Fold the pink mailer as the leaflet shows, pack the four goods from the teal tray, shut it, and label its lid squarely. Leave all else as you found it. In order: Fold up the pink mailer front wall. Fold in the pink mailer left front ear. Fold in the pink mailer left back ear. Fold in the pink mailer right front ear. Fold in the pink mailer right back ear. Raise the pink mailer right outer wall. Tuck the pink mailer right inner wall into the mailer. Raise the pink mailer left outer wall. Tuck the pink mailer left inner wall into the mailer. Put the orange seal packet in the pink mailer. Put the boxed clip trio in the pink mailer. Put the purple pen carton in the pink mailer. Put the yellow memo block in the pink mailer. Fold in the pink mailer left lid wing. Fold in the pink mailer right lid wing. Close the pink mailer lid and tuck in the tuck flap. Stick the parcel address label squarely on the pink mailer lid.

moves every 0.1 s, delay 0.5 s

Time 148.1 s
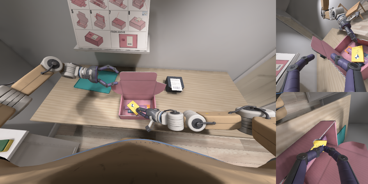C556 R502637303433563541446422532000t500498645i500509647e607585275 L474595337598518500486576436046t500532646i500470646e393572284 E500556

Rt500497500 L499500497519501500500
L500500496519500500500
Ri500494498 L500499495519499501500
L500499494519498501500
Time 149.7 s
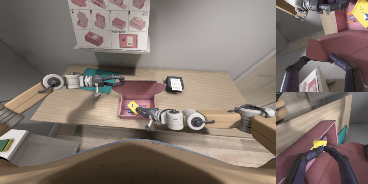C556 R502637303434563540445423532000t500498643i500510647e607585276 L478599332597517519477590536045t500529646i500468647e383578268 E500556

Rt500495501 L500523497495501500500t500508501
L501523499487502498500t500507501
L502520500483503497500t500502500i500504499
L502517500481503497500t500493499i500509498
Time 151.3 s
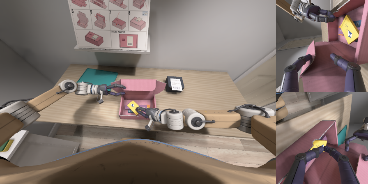C556 R502637303434564540445423532000t500498642i500510647e607585276 L478619330598516507483598506052t500532646i500463647e393581275 E500556

L494494495501500501500t500488500i500501499
L487489493503501501500t500488500i500499499
L484487491505501500500t500489500
L481487491504501500500t500501499i500507499
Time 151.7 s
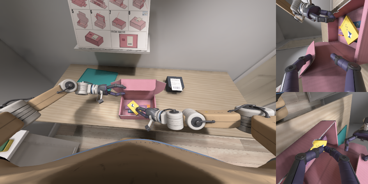C556 R502637303434563540445423532000t500498642i500511647e607585276 L478619331598517507483598505050t500532646i500465647e393581276 E500556

L467495495499500501500t500501498i500514498
Rt500493501 L454505500493499501500t500498498i500516498
L449510505491498501500i500512498
L452511510491496502500t500495499i500508498
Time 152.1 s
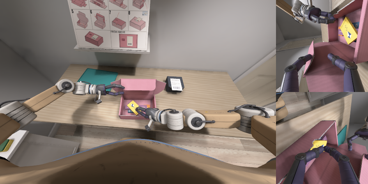C556 R502637303434563540445423532000t500498642i500511647e607585276 L473616328598517507482598510040t500519646i500462647e388580272 E500556

L472511523494487501500t500500502i500505502
L495511533498479500500t500500502i500506502
L512509531500479500500t500500502i500500502
L521506524500484500500i500503501
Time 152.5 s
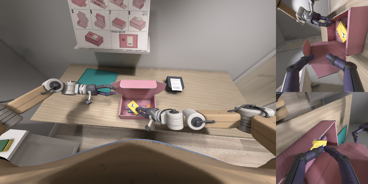C556 R502637303434564540445423532000t500498642i500511647e607585276 L456617328598519507480598504024t500518644i500477645e382574271 E500556

L528503514500490500500t500497499i500503499
L530500503t500499500i500503500
R501510501 L520498491500499500500t500497499i500504498
R500510504 L507497481500502500500t500501501i500499501
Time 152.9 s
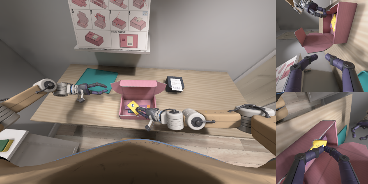C556 R502637303434564541445423532000t500498642i500511647e607585276 L450622340594520529480598494017t500517646i500483646e384579268 E500556

L501497477500506500500i500500501
L502497476500510500500i500499501
L507497477500512500500
R500510501t500494502 L512498479500512500500
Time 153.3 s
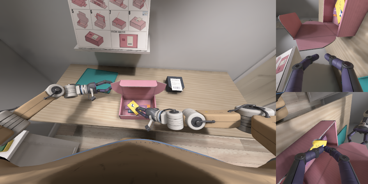C556 R502637303434564540445423532000t500498641i500511647e606585276 L460623342591521536481598492013t500515645i500485646e387585265 E500556

R500509499 L518498481500512500500
R500509498 L523498484500512500500
L526498488500510500500t500499499
R500509498 L528498493500507500500
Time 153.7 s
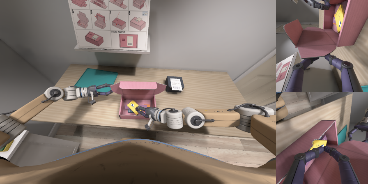C556 R502637304435564540445423533000t500498641i500511647e606585277 L461622334594521527480598494014t500516646i500485647e384583264 E500556

L528498499i500496502
Ri500496499 L527499504
L525499509i500495503
L521499513i500495502
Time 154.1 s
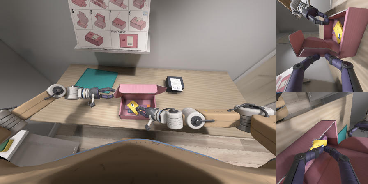C556 R502637304435564540445423533000t500498642i500511647e606585276 L468622326597521511479598498012t500516646i500488645e387582269 E500556

L516500515t500500501
L512500515i500496501
L508500514
L504499511i500499500
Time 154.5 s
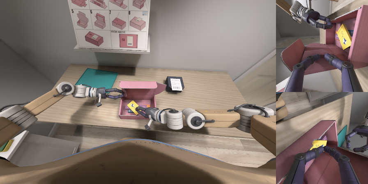C556 R502637304434564540445423532000t500498642i500510647e606585276 L479622327598521507480598499012t500515645i500487646e393584273 E500556

L502499505i500502499
L500499499i500503499
L497500486
L494500473t500501500
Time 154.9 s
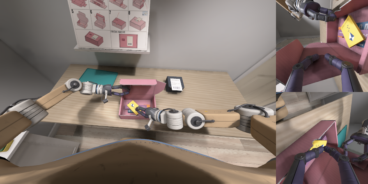C556 R501637304434564540445423532000t500498642i500510647e606585276 L485622333598521507480598499016t500515646i500483648e400583280 E500556

L492500466
L490500465500499500500e475505470
L487500464500497502500
L486499466500496503500
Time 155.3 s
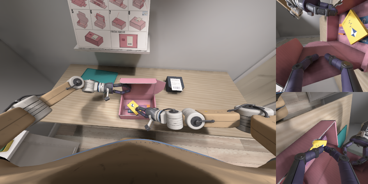C557 R501637304434564540445423532000t500498642i500510647e606585276 L485622334598521507479598499015t500515646i500484647e399583279 E500556

L491498479500497501500
L497499492
hold
hold
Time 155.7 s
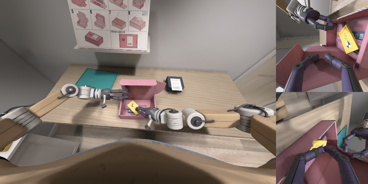C556 R501637304434564540445423532000t500498642i500510647e606585276 L480623319597523509477597498015t500516646i500485647e388586264 E500556

hold
hold
R502500498501499504500 Lt500494500i500505500
R504490497502498505500t500491502i500500499
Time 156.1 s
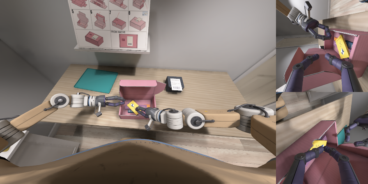C556 R502637304434564540445423532000t500498642i500510647e606585276 L478623313596524512476597497015t500516646i500485647e384586259 E500556

R505480497503497506500t500486503i500506501 Lt500494500i500505500
R510476498503497505500t500488502i500510501 L504499497499499502500t500494500i500506500
R531482503503494507500 L516503491497493508500t500494500i500506500
R553491508504490510500t500497501i500504500e550465477 L529507485496487514500i500506500
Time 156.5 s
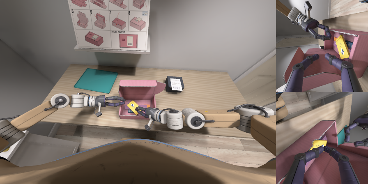C556 R502637304434564540445423532000t500498642i500510647e607585276 L478623313596524512477597497014t500516646i500485647e384586259 E500556

R566494510504489511500t500500501e550460472 L535508482495483518500t500496498i500506498
R567495511504489511500t500501501i500499500e537465473 L534508482494483518500t500495498i500506497
R564494515504488512500t500502500e525472479 L532509483494483518500t500496498
R560494519505489512500e514481488 L528510485495484517500t500495498i500507497
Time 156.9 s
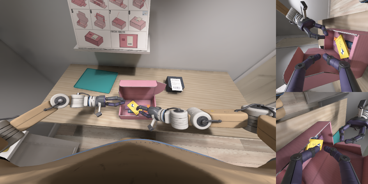C557 R505629303429559539448419528016t500483645i500516647e616579273 L479623313596526513474596496000t500508646i500491647e384587256 E500556

R547494529504495510500i500499500 L516510491497489511500
R533494540504502509500t500501500 L505512496
R517494548503507509500i500499499 L498514499t500496498
R507495550502509508500 L498514499i500506497
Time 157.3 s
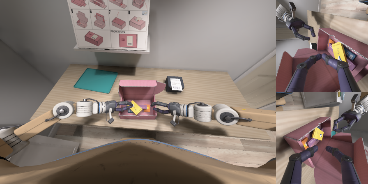C556 R532627308415545529458410515019t500482646i500518647e633563262 L493628306581550531454586479000t500506646i500493647e392595253 E500556

R498495546502509506500t500501500i500499499 L499513499
R489496537502507504500i500499500 L500512498t500497498
R477498521501505502500 L500510498
R469499507 L500510499
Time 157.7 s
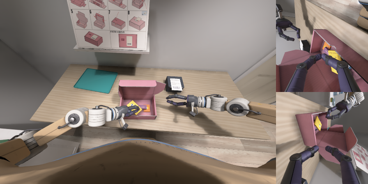C557 R551624326409528530473404508016t500483646i500516647e632564263 L499634303569562538446579470000t500506646i500493647e398599251 E500556

R478499492500500500500 L500509501t500500499i500507498
R491497482500498500500 L501509503
R498497477500494500500 Lt500501499
R497498475500490500500 Li500507497
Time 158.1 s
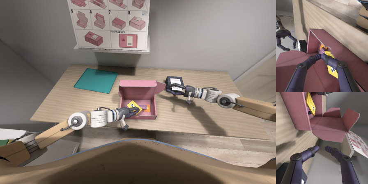C556 R547623342410521539481402508014t500484646i500515646e625571270 L499637304568562538446578470000t500503646i500491647e400600251 E500556

R492498478500488500500 L500508501
R487497479500488500500 L500508500i500506497
R481497482500488500500t500501500 L500508499t500501499
R477497484500488500500 L500508498
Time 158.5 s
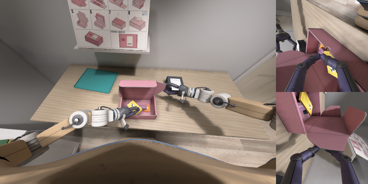C556 R542622336409521536480402508014t500484646i500515646e625571269 L499637305567564538444577469000t500503646i500491648e400600253 E500556

R474498490500490500500 L500508497
R471498495500493500500i500503502e486501517 Lt500502499i500505498
R472499500i500504502
R473499505500499500500i500505502
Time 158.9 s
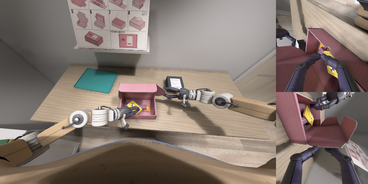C556 R537622327404521520479402504013t500484646i500513646e625569271 L499637304567564538444577468000t500503645i500491647e400600252 E500556

R476499510i500505502 Li500505498
R479499514i500505502 Lt500503499
R484500516
R489500517i500504501
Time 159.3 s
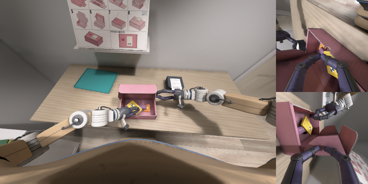C556 R528621324403521511479402502011t500485646i500512645e620570276 L499637304567564538444577469000t500503645i500491647e400600252 E500556

R493499514 Li500504498
R495499510i500501500
R497499505i500498499 Lt500504500
R499499499i500497499
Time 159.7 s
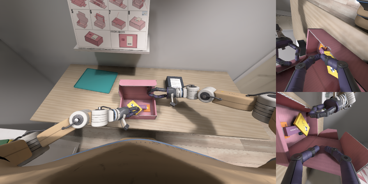C556 R519622329403521510480402502014t500485646i500515647e613573282 L499636304567564538444577469000t500503644i500491647e400600252 E500556

R502500486
R505500473 Li500504499
R507500466t500499500
R508500465500501499500
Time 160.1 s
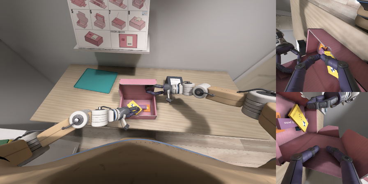C556 R516622335403521510479402502016t500485646i500518647e609573284 L499636304567564538444577469000t500503644i500490646e400600252 E500556

R510500464499503498500
R512499466500504497500e523492478
R508498479500503498500e514493488 Li500504499
R502498492
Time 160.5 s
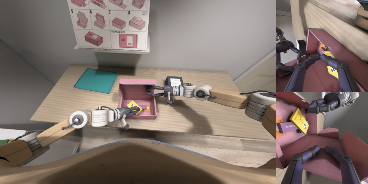C556 R518622325403521511479402502014t500485646i500515647e615573279 L499636304567564538444577469000t500503644i500490647e400600252 E500556

hold
Lt500505500
hold
Li500503499
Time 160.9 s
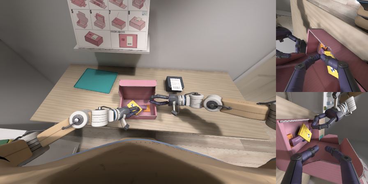C556 R523623313404524515476403503014t500484646i500515647e624570271 L499637304567564538444577469000t500503644i500490647e400600252 E500556

R498499499
hold
hold
hold
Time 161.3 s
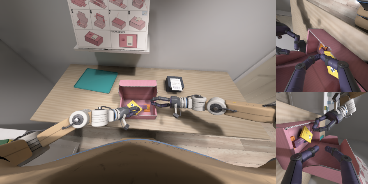C556 R523622313404524515476403504015t500484646i500515647e624570271 L499636304567564538444577469000t500503644i500490647e400600252 E500556

R519504500499501495500 L491494498499499495500t500507500i500500499
R540509501498502490500 L483477498496497492500t500518502i500490501
R547511505498502488500 L481462499495496490500t500525502i500479501
R542514511498502487500 L482459499494496492500t500523501i500477501
R528518527497502486500 L486458503489494490500t500513500i500485500
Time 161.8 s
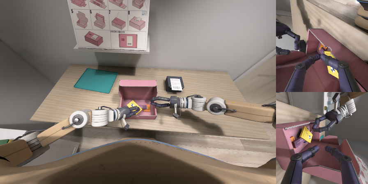C556 R523622313404524515476403504015t500484646i500515647e624570271 L499636304567564538444577469000t500503644i500490647e400600252 E500556

R515521543497501485500 L490456507483492488500t500504500
R506521551497501486500 L493456510477490486500i500499499
R501521550497501486500 L495455511473489485500t500499500
R488519539498499489500 L497456512472489484500i500501500
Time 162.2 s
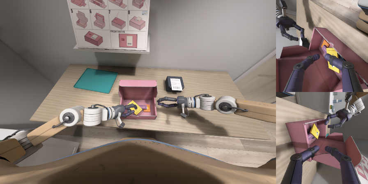C557 R539627314409538517463407507015t500484646i500515647e631563266 L493626303570560537453579461029t500524646i500478647e392594255 E500556

R474516528500496493500 L498459513472489484500t500499500i500501500
R463511513501493498500 L500467517472489485500t500499500
R458507503501491501500 L502475523471488487500t500498501i500501500
R463504497501492502500 L505485530471489491500i500501500
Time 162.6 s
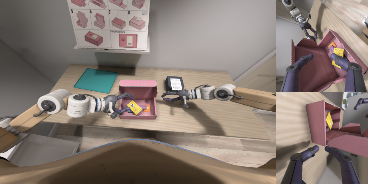C557 R545638335420558516444418512014t500484646i500515647e620563280 L489605307578556530477569431047t500532646i500469647e387584266 E500556

R469502493501493502500 L507493536469489495500i500502500
R474501491500494503500 L509498539469489496500
R478501490500495503500 L509501537471490496500i500501500
R487500493500497502500 L505501522482494498500
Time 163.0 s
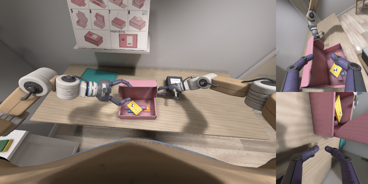C557 R534644343422561509439421507014t500484646i500515647e603567291 L490592313584549523500541409045t500531645i500469647e388577274 E500556

hold
hold
hold
hold
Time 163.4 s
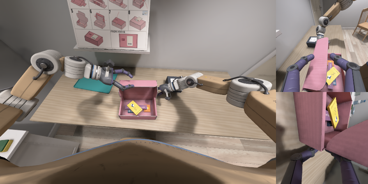C557 R520645339418558500442418500014t500484646i500515647e594569293 L493590330586549512519491402042t500530646i500471647e398572285 E500556

hold
hold
R501498498
hold
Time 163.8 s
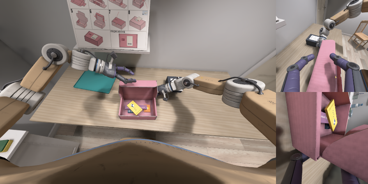C557 R518645339418557500443418500014t500484646i500515647e593570294 L493590333586550511521485403042t500530646i500471647e399571287 E500556

hold
hold
L500507499499499500500
L500514499498499500500
L500517498497499499500
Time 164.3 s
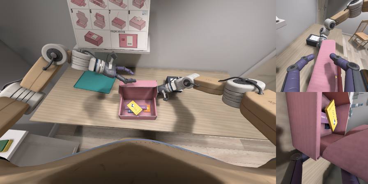C557 R519645339418557500443418500014t500484646i500515647e594570294 L493590333586550511521485403042t500530646i500471647e399572287 E500556

L500517498497498499500
L499517498498498500500
L499517496498498500500
L500514486
L500511476501500500500t500499499
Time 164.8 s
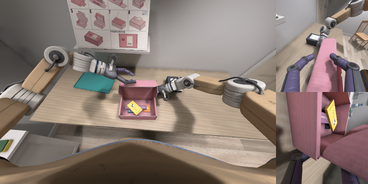C557 R519645339418557500443418500014t500484646i500515647e594570294 L493594333586550511522483404042t500530646i500471647e399574286 E500556

L500510473507504501500
L501511474513508502500
L502513477516510502500
L502514479518511502500e493505489
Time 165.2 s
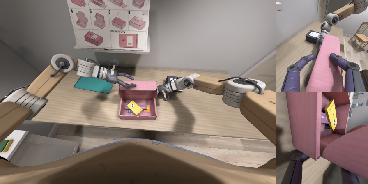C557 R519645339418557500443418500014t500484646i500515647e594570294 L493603330586550511524479405043t500530646i500471647e399578282 E500556

L502514479518511503500e493504489
L502514480518510502500e495505489
L503515482518510502500
L503517483518511502500t500500501
